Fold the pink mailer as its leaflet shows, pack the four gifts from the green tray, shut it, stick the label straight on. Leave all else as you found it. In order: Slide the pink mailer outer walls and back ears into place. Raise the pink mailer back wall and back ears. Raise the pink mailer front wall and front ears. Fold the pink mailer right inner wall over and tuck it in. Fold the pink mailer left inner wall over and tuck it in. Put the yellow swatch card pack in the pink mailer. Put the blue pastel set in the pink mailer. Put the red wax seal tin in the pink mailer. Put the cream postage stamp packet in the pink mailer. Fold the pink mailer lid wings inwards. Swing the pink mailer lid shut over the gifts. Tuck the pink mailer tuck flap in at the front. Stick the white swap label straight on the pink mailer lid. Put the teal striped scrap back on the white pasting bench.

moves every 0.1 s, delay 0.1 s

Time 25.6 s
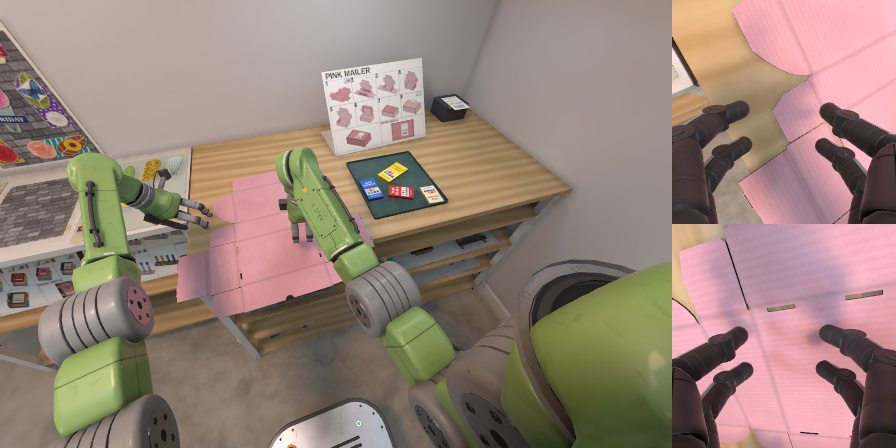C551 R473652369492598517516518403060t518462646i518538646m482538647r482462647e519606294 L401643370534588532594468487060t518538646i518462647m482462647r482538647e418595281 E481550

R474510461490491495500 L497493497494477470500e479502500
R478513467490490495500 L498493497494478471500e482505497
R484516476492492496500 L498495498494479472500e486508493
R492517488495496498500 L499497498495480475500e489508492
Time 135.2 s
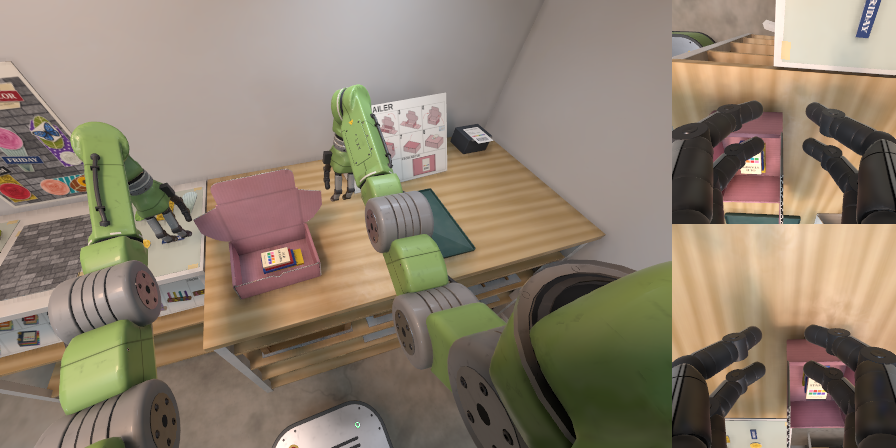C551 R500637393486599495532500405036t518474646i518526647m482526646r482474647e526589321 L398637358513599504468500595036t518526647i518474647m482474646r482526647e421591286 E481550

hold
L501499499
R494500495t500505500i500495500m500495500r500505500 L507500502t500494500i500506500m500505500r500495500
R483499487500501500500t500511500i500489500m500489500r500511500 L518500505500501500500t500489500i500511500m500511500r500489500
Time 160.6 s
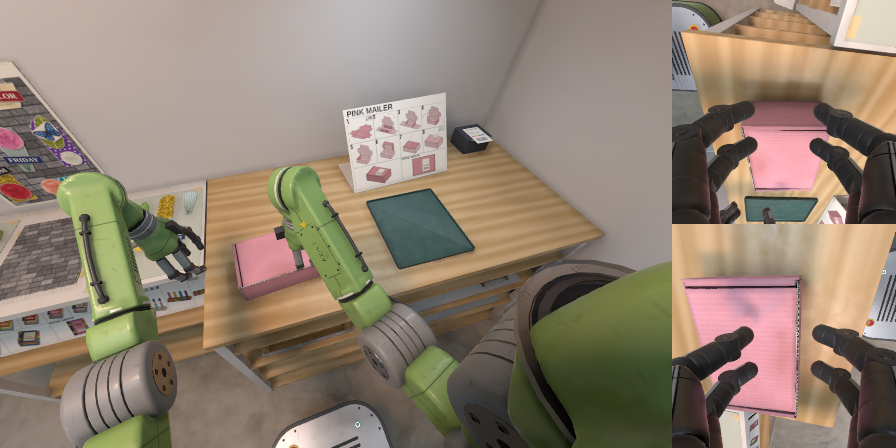C550 R477644345493599515536517408050t518467647i518532647m482533647r482467647e524615279 L412641336521597512464496593050t518533647i518467646m482467646r482533647e430604262 E481550

L499500499
hold
hold
R502499499 L502499498
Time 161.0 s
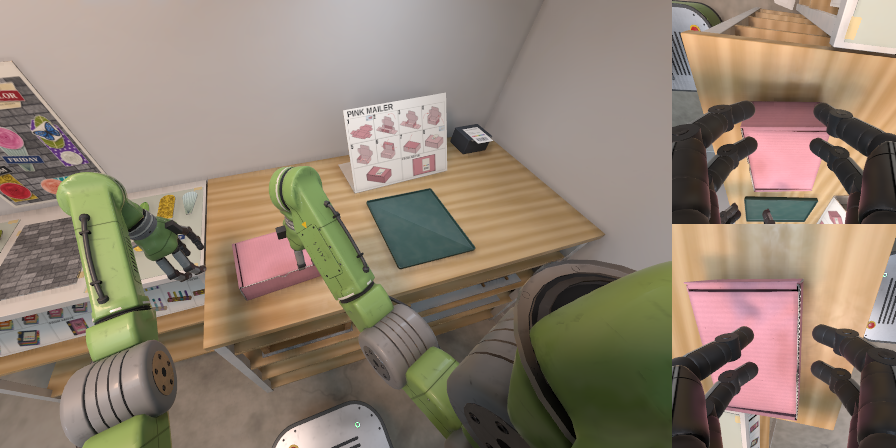C551 R478644345494598516536518408050t518467647i518532647m482533647r482467647e525615279 L412641336521597512464496593050t518533647i518467646m482467646r482533647e431604262 E481550

L503499499
hold
hold
L500500499
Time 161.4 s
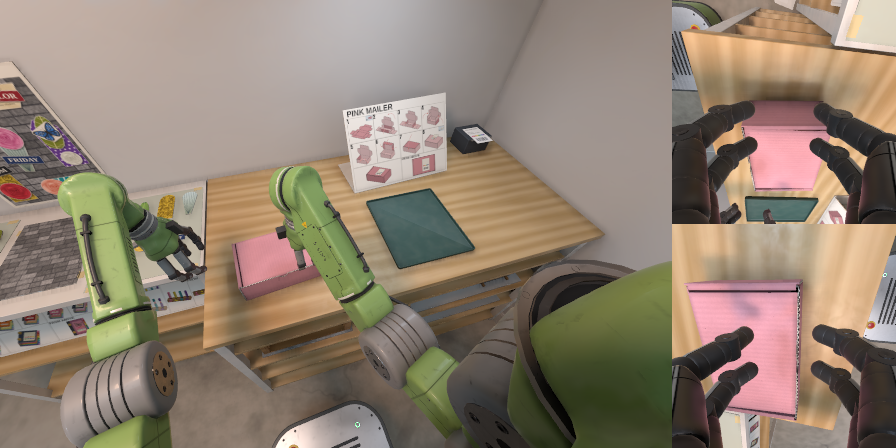C550 R478644345494598516536518408050t518467647i518532647m482533647r482467647e524615279 L412641336521597512464496593050t518533647i518467646m482467646r482533647e430604262 E481550

hold
B500499501
B498494503
B496487507
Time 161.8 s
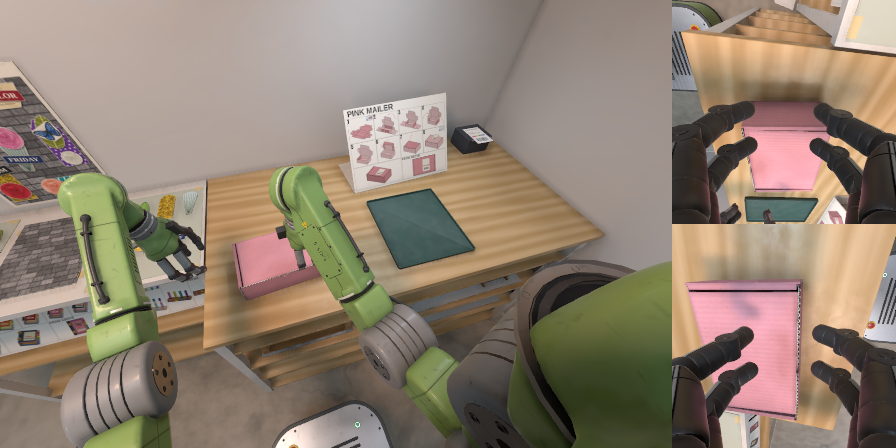C550 R479644345494598516536517408050t518467647i518532647m482533647r482467647e524615279 L413641336521597512464496593050t518533647i518467646m482467646r482533647e431604262 E481550

L503498499 B494479511
B492472514
B490464517
B489458520
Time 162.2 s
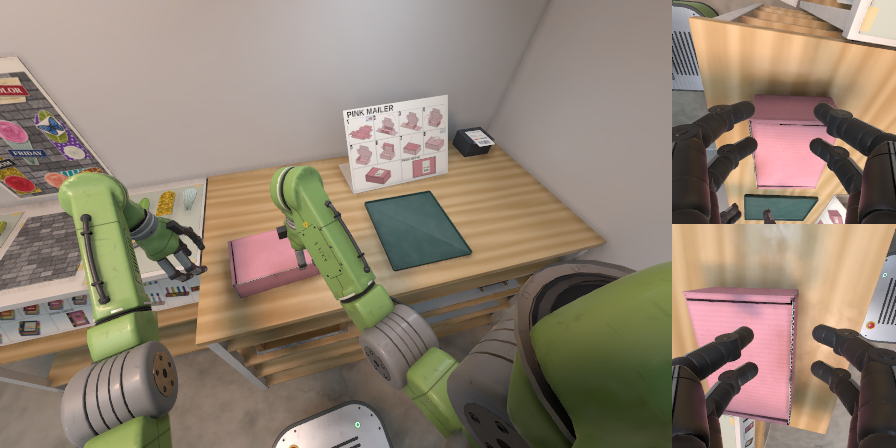C550 R479644345494598517536517408050t518467647i518532647m482533647r482467647e524615279 L413641336522597512464496593050t518533647i518467646m482467646r482533647e430604262 E481550

B488453523
B486448526
B485442529
B484438530
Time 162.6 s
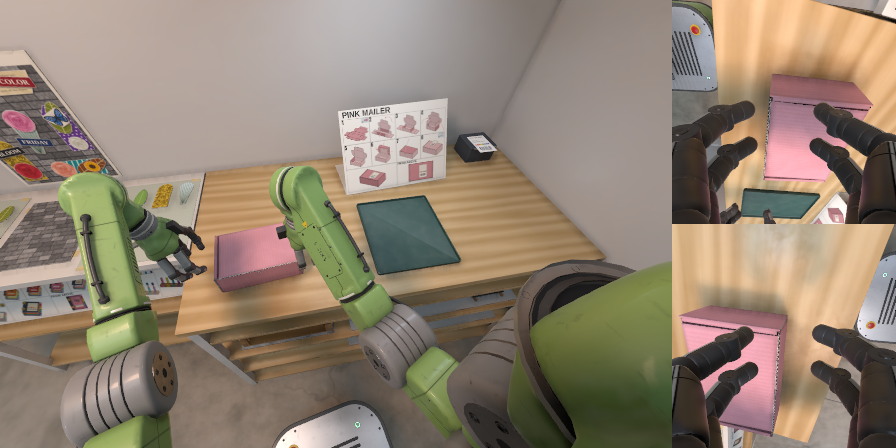C551 R479644345494598516536517408050t518467647i518532647m482533647r482467647e525615279 L413641336521597512464496593050t518533647i518467646m482467646r482533647e431604262 E481550

B483435531
B482433533
B482432534
B482431534
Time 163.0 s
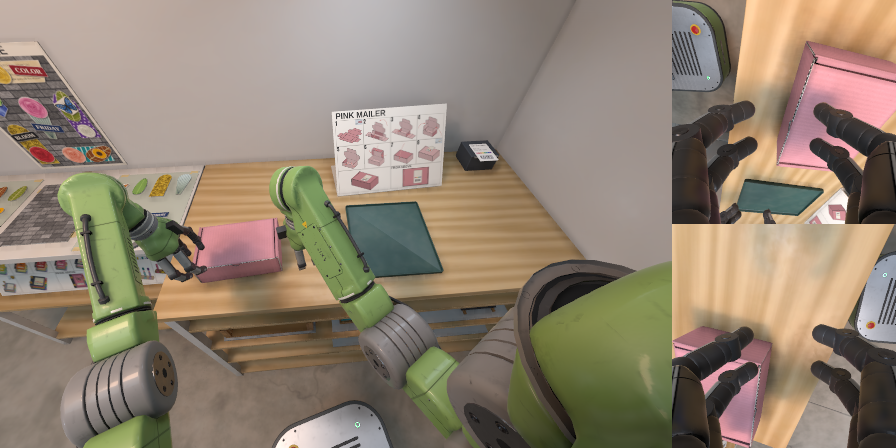C550 R478644345494598517536518408050t518467647i518532647m482533647r482467647e521615279 L412641336521597512464496593050t518533647i518467646m482467646r482533647e427604263 E481550

B483431534
B483431534
B483433533
B483436531
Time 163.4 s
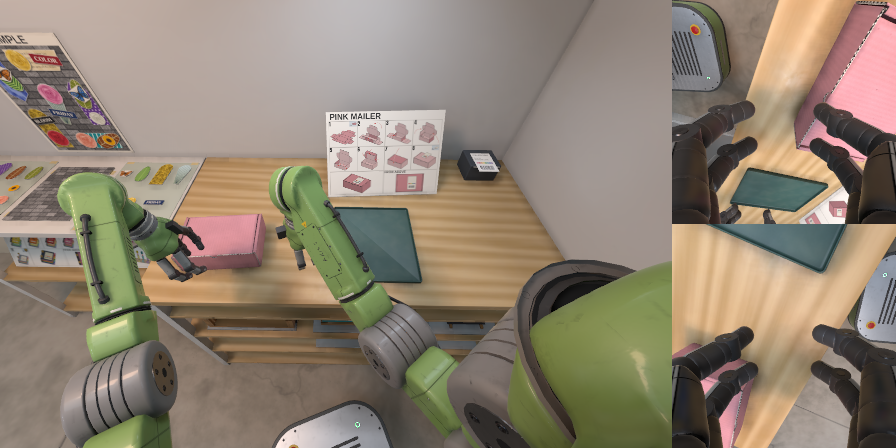C550 R478644346494598517536518408050t518467647i518532647m482533647r482467647e521615279 L412641336521597512464496593050t518533647i518467646m482467646r482533647e427604263 E481550

B484439530
B485443528
B486449525
B488455523
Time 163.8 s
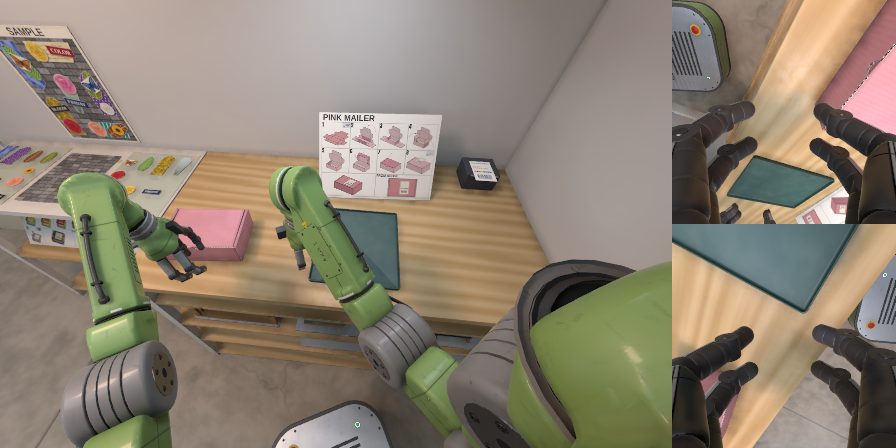C550 R478644346494598517536518408050t518467647i518532647m482533647r482467647e521615279 L412641336521597512464496593050t518533647i518467646m482467646r482533647e427604263 E481550

B490460520
B491467516
B492474513
B494481509
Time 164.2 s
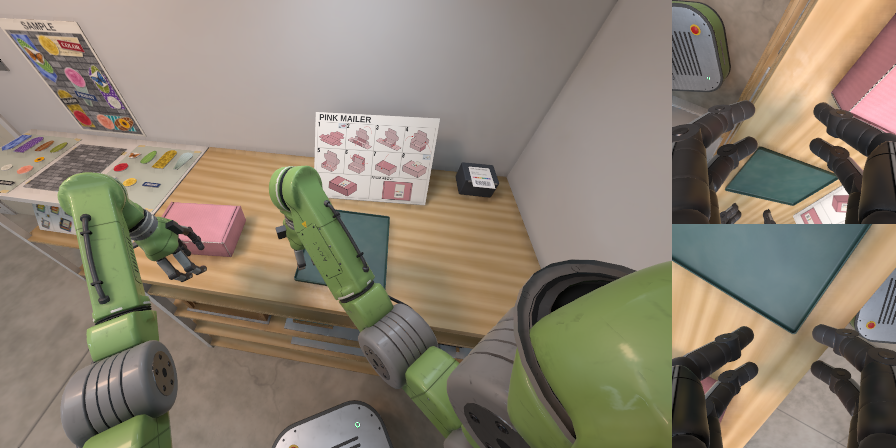C551 R478644345494598516536518408050t518467647i518532647m482533647r482467647e523615279 L412641336521597512464496593050t518533647i518467646m482467646r482533647e430604262 E481550

B497488506
hold
hold
hold
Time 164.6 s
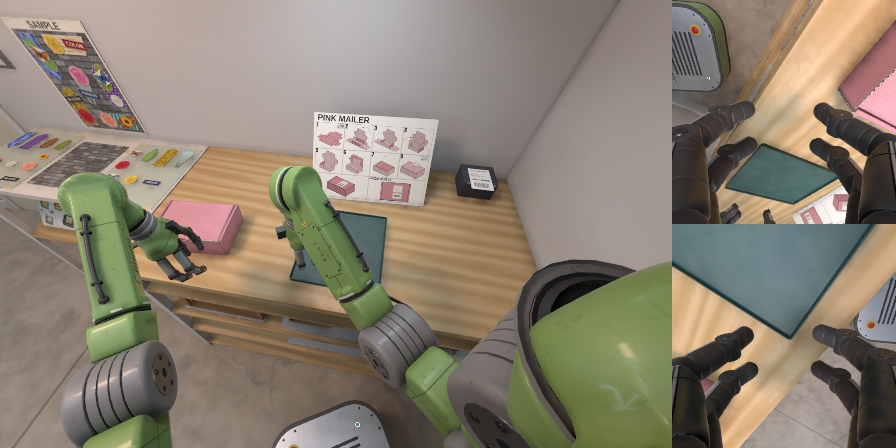C550 R478644346494598516536518408050t518467647i518532647m482533647r482467647e523615279 L412641336521597512464496593050t518533647i518467646m482467646r482533647e429604262 E481550

hold
hold
hold
hold
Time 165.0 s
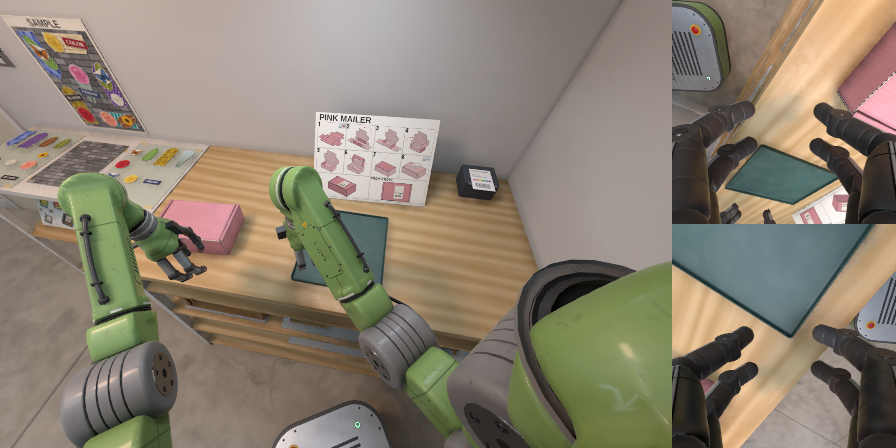C551 R479644345494598516536517408050t518467647i518532647m482533647r482467647e525615279 L413641336521597512464497593050t518533647i518467646m482467646r482533647e431604262 E481550

hold
hold
R509496514504499497500t500504500i500497500m500497500r500504500
R519493528508498495500t500510500i500491500m500491500r500509500
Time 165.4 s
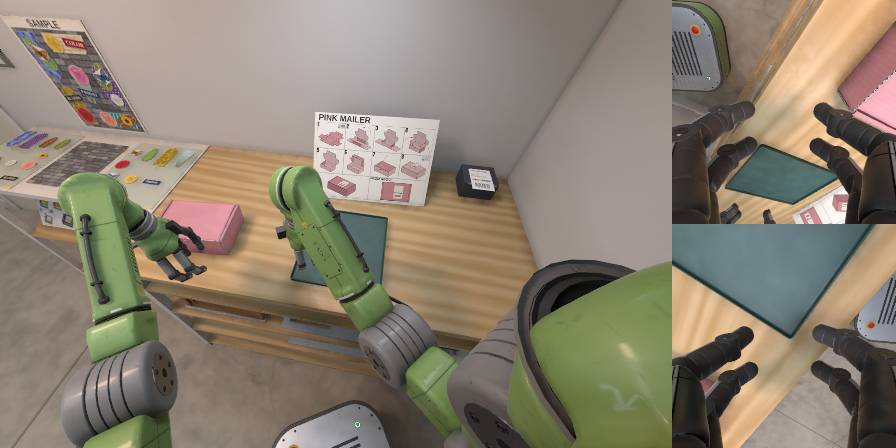C551 R479644346494598517536518408049t518467647i518532647m482533647r482467647e524615279 L412641336521597512464496593050t518533647i518467646m482467646r482533647e431604262 E481550

R527493534510498493500t500503499i500497499m500497499r500503499
R531495535510498491500t500506498i500491498m500491498r500509498
R534496535510497489500t500505500i500496500m500497500r500504500
R536496536510497488500t500504501m500497501
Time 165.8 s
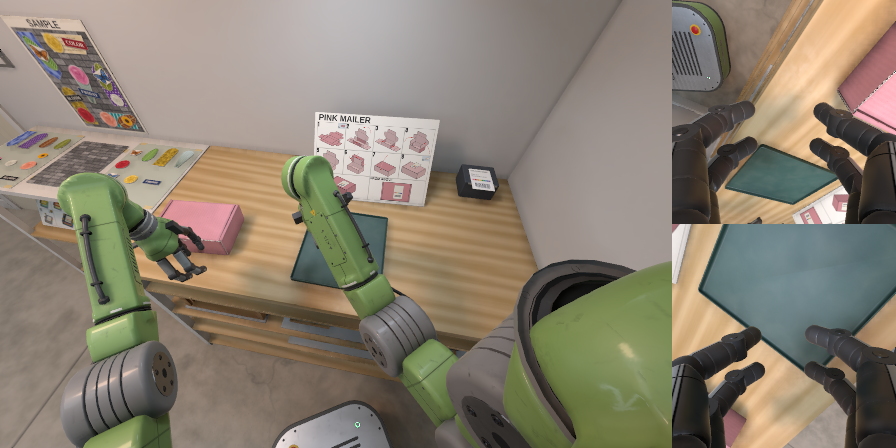C551 R491641361505595530542525413034t518475646i518524645m482525645r482475646e524614283 L412641336521597512464496593050t518533647i518467646m482467646r482533647e430604262 E481550

R539496536510497487500t500499501i500501501m500501501r500499501
R542495536510496486500t500504499i500494499m500493499r500507499
R544495535510496485500t500501500i500499500m500498500r500502500
R547494535509496484500t500504499i500497499m500497499r500503499
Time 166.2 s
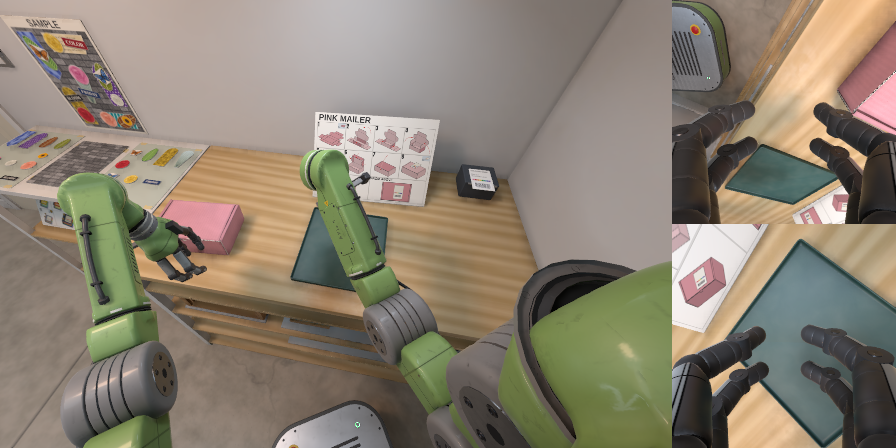C551 R508639378521588543552528419026t518479646i518521646m482522646r482479646e526615287 L412641336521597512464496593050t518533647i518467646m482467646r482533647e431604262 E481550

R549493534508495483500t500499501i500501501m500501501r500498501
R551492533508495482500t500499500
R553491532507494480500
R554490531507494479500
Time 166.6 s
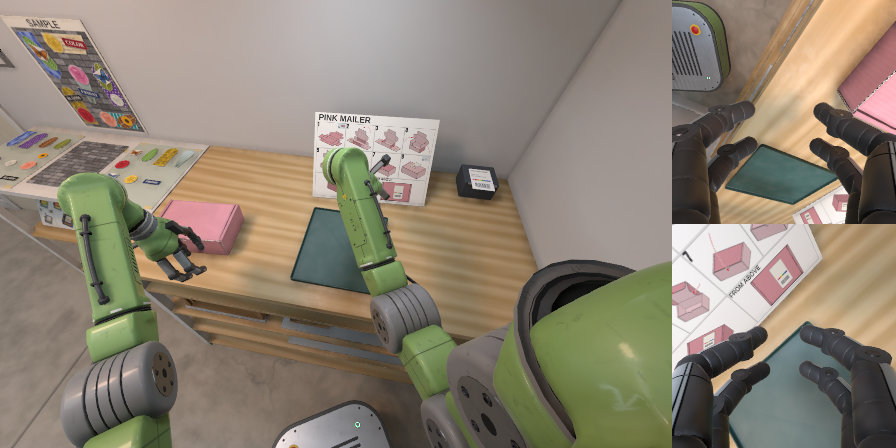C551 R530636393538575554563521426027t518478647i518522647m482522647r482478647e529617291 L412641336521597512464496593050t518533647i518467646m482467646r482533647e430604262 E481550

R555490529506494479500
R556489527504493477500
R557489526503492476500
R557490525502492475500
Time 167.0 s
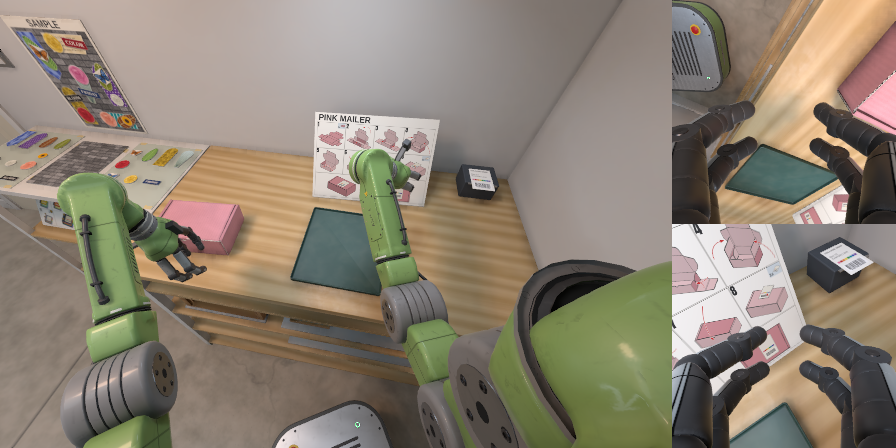C551 R554631406554557562574503433027t518478646i518522647m482522647r482478647e534619294 L412641336521597512464496593050t518533647i518467646m482467646r482533647e430604262 E481550

R559491523501491473500
R559491522499490471500
R559494520497489470500
R560496517495488468500
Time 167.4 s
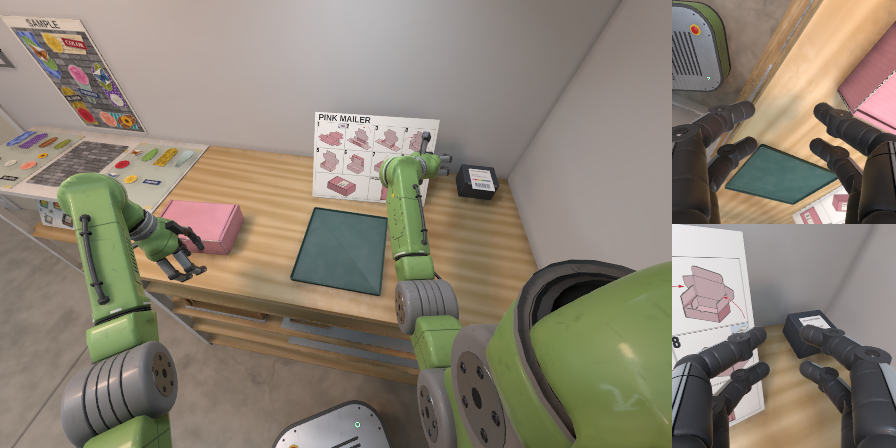C551 R580627417563534570578471444027t518478646i518522647m482522647r482478647e540621297 L412641336521597512464496593050t518533647i518467646m482467646r482533647e430604262 E481550

R560501514493486466500
R558507511490485465500
R556515506488483465500
R552521500486481466500
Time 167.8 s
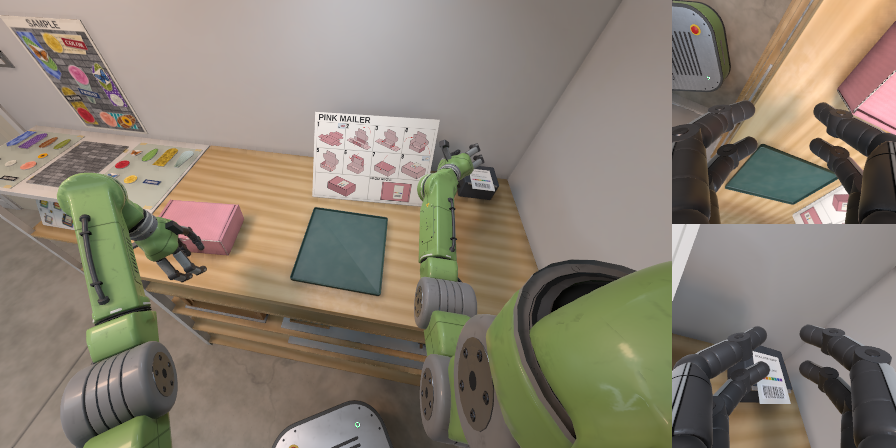C551 R602627423561516578565434462027t518478646i518522647m482522647r482478647e550623298 L412641336521597512464496593050t518533647i518467646m482467646r482533647e430604262 E481550

R545530492485480467500
R537534485485479470500
R527538480485479476500e529471499 Le499501501
R518539478486480481500e527485499 Le499502502
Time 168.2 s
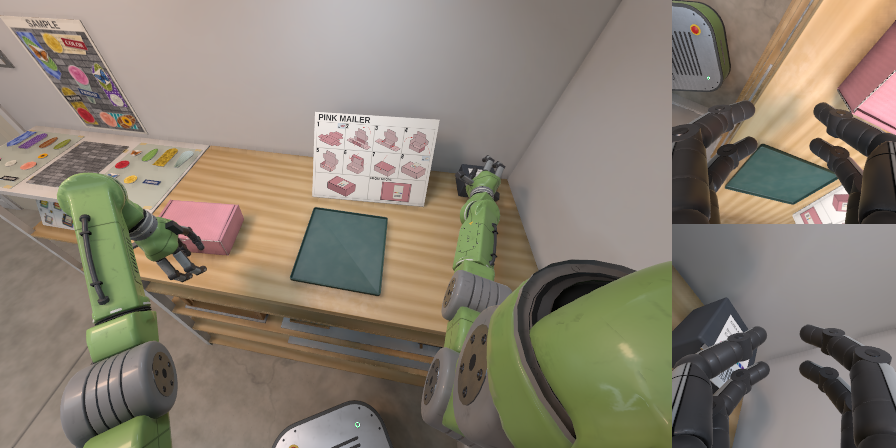C551 R623641421539510591528404498027t518478646i518522647m482522647r482478647e562617297 L412641336521597512464496593050t518533647i518467646m482467646r482533647e430604262 E481550

R513540477487481485500e523500496
R511535477489484488500e519506495
R506520485493491493500e511504497
Re504500499
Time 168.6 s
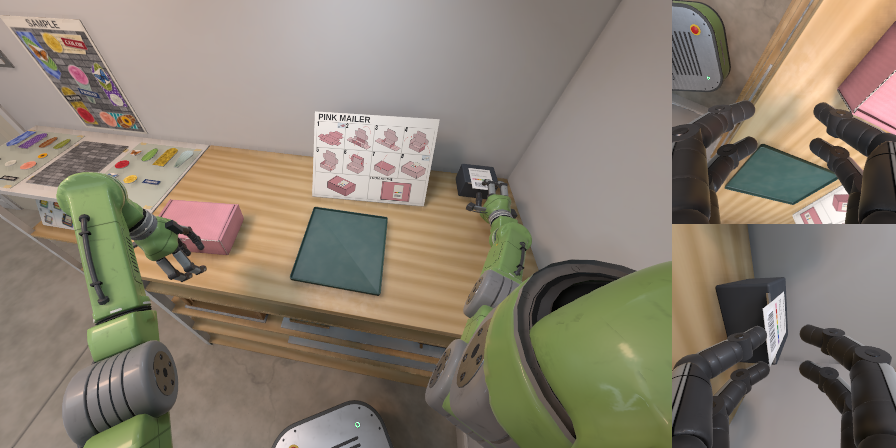C551 R628657412519520596505402519027t518478646i518522647m482522647r482478647e572614295 L412640336521597512464496593050t518533647i518467646m482467646r482533647e430605262 E481550

R499499498
hold
hold
hold
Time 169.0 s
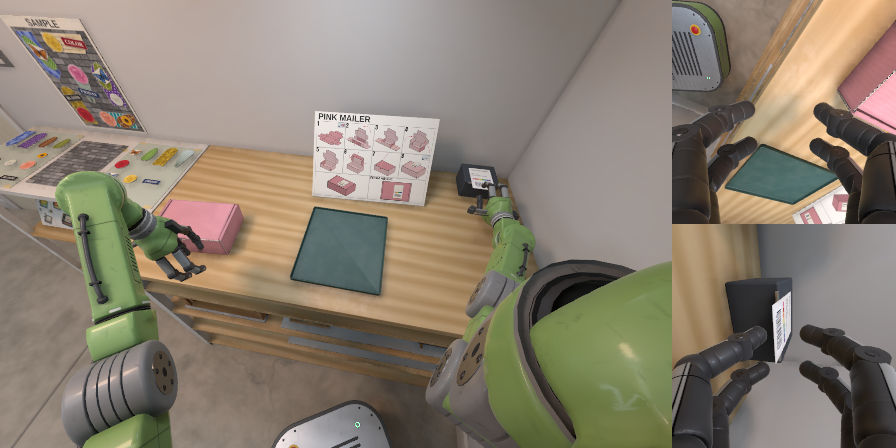C551 R628657412518521596504402520027t518478646i518522647m482522647r482478647e573614295 L412640336521597512464496593050t518533647i518467646m482467646r482533647e430604262 E481550

R504506506500499500500t500505500i500494500m500494500r500506500
R508512514
R507511518t500505500i500494500m500494500r500506500
R504507519t500505500i500494500m500494500r500506500
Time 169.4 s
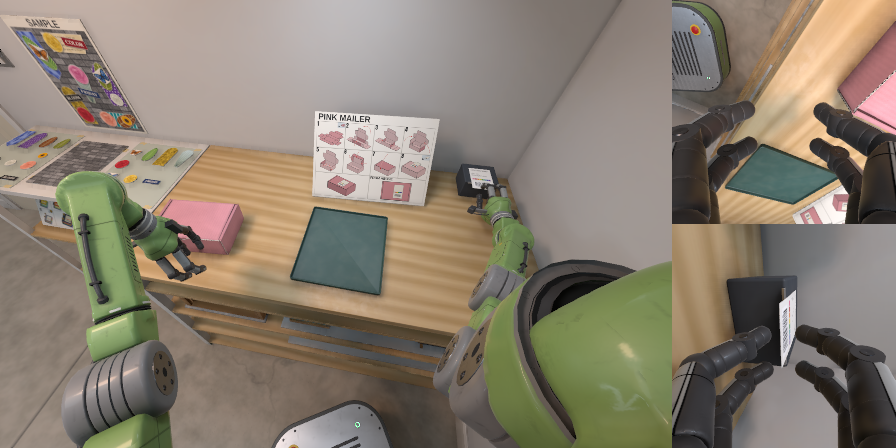C550 R630660415517521596504402520020t518482646i518518647m482518647r482482647e576616299 L412640336521597512464496593050t518533647i518467646m482467646r482533647e430605263 E481550

R502503517t500505500i500494500m500494500r500506500
R501499513t500505500i500494499m500494499r500506499
R501498508t500505500i500494499m500494499r500506499
R501498504t500505500i500495500m500495500r500506500
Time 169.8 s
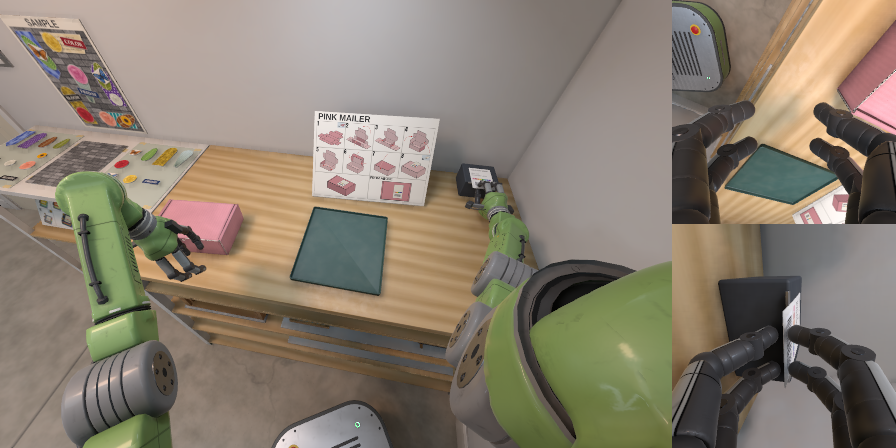C551 R631662423517521596504402520006t518489646i518510647m482511647r482489647e579615306 L412640336521597512464496593050t518533647i518467646m482467646r482533647e430605262 E481550

R500499501t500505500i500495500m500496500r500505500
Rt500505500i500501500m500501500r500504500
Rt500503498i500495497m500495497r500505497
R499498500t500508495i500486493m500486493r500513493
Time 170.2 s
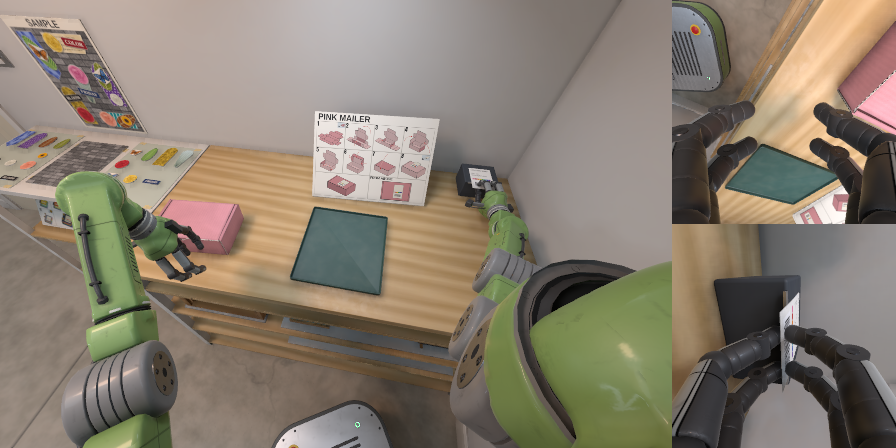C551 R632662424517521596504402520000t518494647i518509647m482509647r482494647e580615308 L412640336521597512464496593050t518533647i518467646m482467646r482533647e430605262 E481550

Rt500513492i500477488m500478488r500520488
R499497498m500478489r500520489
R499493498e497505497 Le500499501
R499488498m500480490
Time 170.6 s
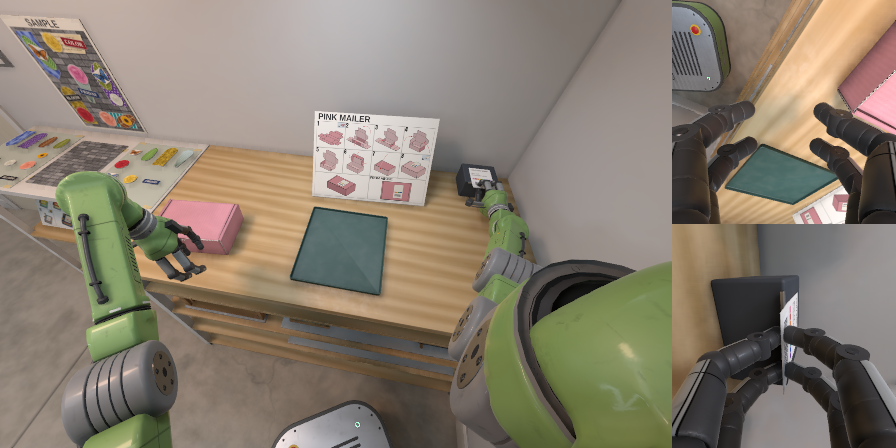C551 R631662424517521596504402521000t518494645i518506646m482506645r482495646e580614307 L412640336521597512464496593050t518533647i518467646m482467646r482533647e430604262 E481550

R499479498r500520489
R499473497e495495493
R498469493e493500489
R498470490
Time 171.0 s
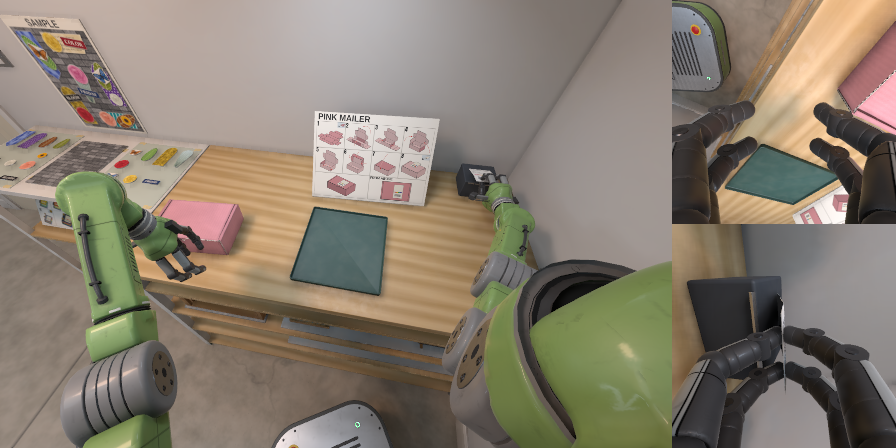C551 R631653424518521596504402521000t518494645i518505645m482506646r482495646e578615305 L412640336521597512464496593050t518533647i518467646m482467646r482533647e430605262 E481550

R498480492
hold
R500498499
hold
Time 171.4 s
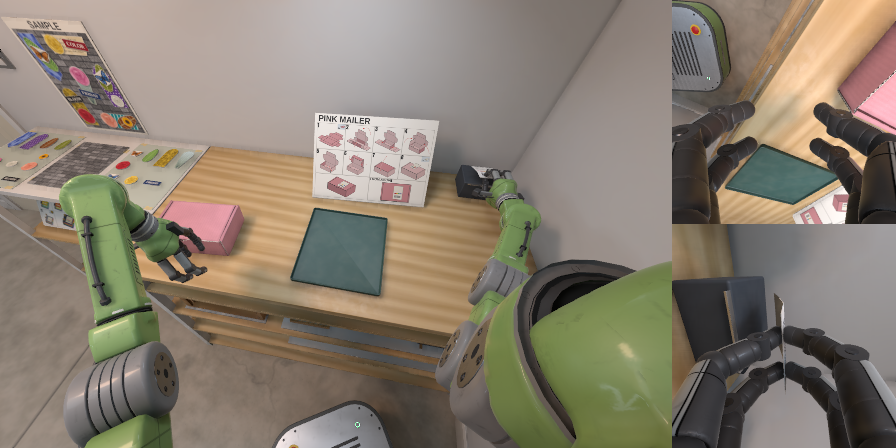C550 R631648422518521596504402521000t518494645i518505645m482506646r482495646e576615301 L412642336521597512464496593050t518533647i518467646m482467646r482533647e430605262 E481550

hold
hold
R498497498
R498497498
